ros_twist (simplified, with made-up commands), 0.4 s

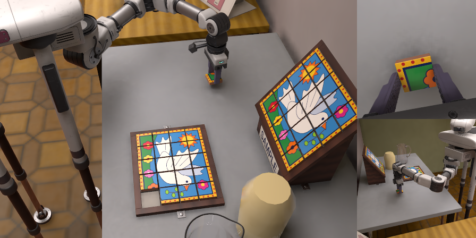R 674 -166 47, 0 0 -100, 15 99 0, 50. Base. Camera 89 -1083 960, 29 62 -73, 90 -43 -1

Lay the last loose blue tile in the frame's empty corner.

twist: {linear: {x: -0.172, y: -0.155, z: 0.037}, angular: {x: 0.05, y: -0.01, z: -0.07}}
gripper: {position: 0.046}
cmd_vel: {linear: {x: 0.000, y: 0.000}, angular: {z: 0.000}}
